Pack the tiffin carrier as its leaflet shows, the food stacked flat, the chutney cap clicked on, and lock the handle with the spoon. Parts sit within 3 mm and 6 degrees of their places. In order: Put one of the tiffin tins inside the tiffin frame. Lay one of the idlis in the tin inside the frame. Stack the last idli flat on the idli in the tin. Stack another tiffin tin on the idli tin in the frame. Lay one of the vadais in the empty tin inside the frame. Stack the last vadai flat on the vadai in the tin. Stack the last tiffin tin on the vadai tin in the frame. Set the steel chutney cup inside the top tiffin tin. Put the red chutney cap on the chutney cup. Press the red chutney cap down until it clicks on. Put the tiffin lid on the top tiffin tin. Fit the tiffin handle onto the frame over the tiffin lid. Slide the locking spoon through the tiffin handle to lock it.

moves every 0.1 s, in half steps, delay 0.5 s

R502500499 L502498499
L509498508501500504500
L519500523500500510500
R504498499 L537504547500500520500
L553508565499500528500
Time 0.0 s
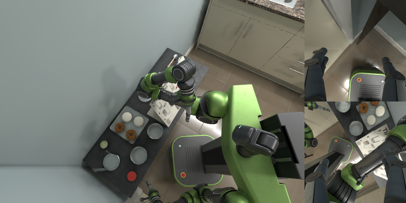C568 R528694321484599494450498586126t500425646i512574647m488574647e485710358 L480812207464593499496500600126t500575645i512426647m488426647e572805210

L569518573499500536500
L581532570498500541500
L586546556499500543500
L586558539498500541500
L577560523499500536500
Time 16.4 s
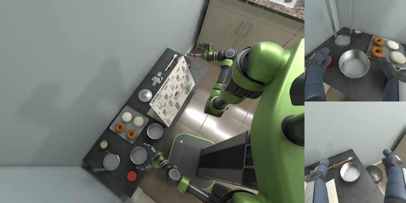C568 R574735443450544575583500555126t500425646i512574647m488574647e586729333 L475760266414545521524500597124t500571645i512430647m488430647e591715194

hold
hold
R500500500
R499500502
hold
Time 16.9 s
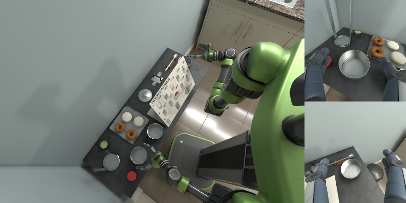C568 R574735443450545574583500556126t500425646i512574647m488574647e587729333 L475760266414545521524500597124t500571645i512430647m488430647e591715194

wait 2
L494514501
L491532503
L485554505
L482568505
L483570504
L486562503
L490546501
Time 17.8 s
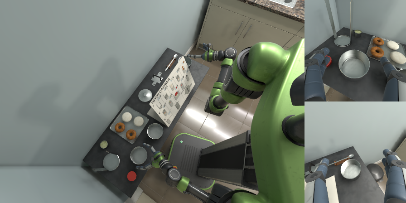C568 R574735443450545574583500556126t500425646i512574647m488574647e587729334 L475761267414545521524500597124t500571645i512430647m488430647e590716195

L493530500
L497516498
hold
hold
hold
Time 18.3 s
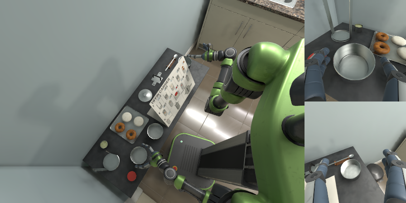C568 R574735443450545574583500556126t500425646i512574647m488574647e587729334 L471774268413545521524500597124t500571645i512430647m488430647e585720199

Lt500495501i500503500m500503500
Lt500487501i500511500m500511500
L500500500t500488500i500511500m500511500
Lt500490499i500511499m500511499
Lt500500501i500500501m500499500
Lt500494502i500504501m500503501
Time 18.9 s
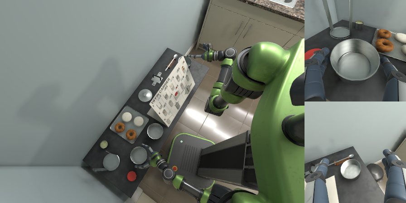C568 R574735443450545574583500556126t500425646i512574647m488574647e587729334 L471777268414545521524500597123t500571645i512431647m488431647e584720200

Lt500487503i500508502m500507502
Lt500486502i500510502m500510502
Lt500486501i500512501m500512501
hold
hold
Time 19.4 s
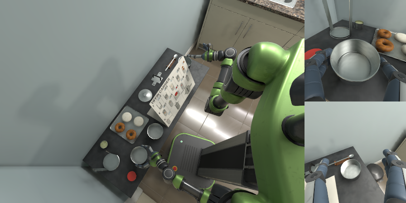C568 R574735443450545574583500556126t500425646i512574647m488574647e587729334 L471777268414545521524500597107t500563646i512438647m488438647e584720199

Lm500511502
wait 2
L501482498
L499460497
L499428497502498501500
L499408494
L491394485502488501500
L481394471500478500500t500487501i500508501m500516501
L468406458500468500500
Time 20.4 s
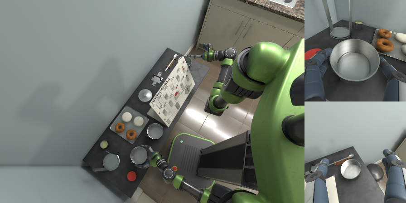C568 R574735443450545574583500556126t500425646i512574647m488574647e587729334 L471775268414546521524500597105t500561646i512439647m488439647e585720199

L462418449500462500500t500488500i500504500m500519501
L458428444500458500500
L458430444502456501500
L458430444501456503500
L459430442499456502500
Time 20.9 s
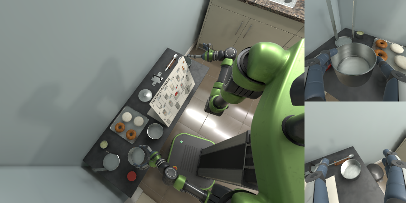C568 R574735443450545574583500556126t500425646i512574647m488574647e587729334 L468755264412546512514500599095t500557646i512452648m488438646e588717197

L460434443500458500500
L461438446500460500500
L467448455502466501500
L473458464500472500500
L481470474500480500500
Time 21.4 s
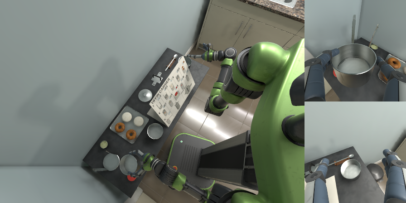C568 R574735443450545574583500556126t500425646i512574647m488574647e587729334 L460741253412545488486500599094t500556645i512454648m488438646e584720198

L489478481500486500500
hold
L499494494
hold
hold
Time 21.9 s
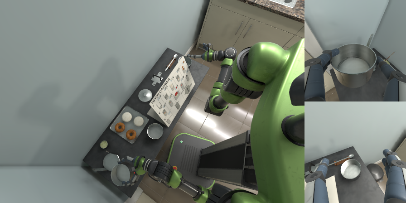C568 R574735443450545574583500556126t500425646i512574647m488574647e587729334 L452729242418546465460499592094t500556645i512454648m488438646e576724203

hold
L485500509496500502500
L465500520492500505500
L436500540487500508500
L417500551484500511500
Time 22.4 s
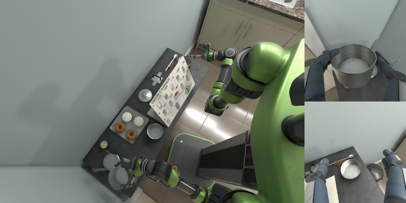C568 R574735443450545574583500556126t500425646i512574647m488574647e587729334 L451727241420546462457499590094t500556645i512454648m488438646e575724204

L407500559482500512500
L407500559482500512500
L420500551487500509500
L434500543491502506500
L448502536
